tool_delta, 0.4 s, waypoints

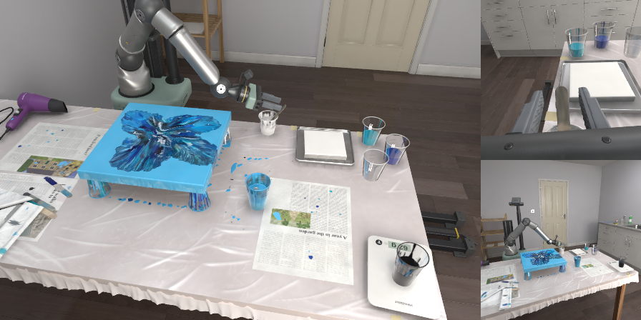R 131 752 1213, 95 31 -3, -3 -1 -100, 44. Base. Camera 883, -1 65 76, 100 1 0

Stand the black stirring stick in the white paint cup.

R517500449500493500500 B500500500
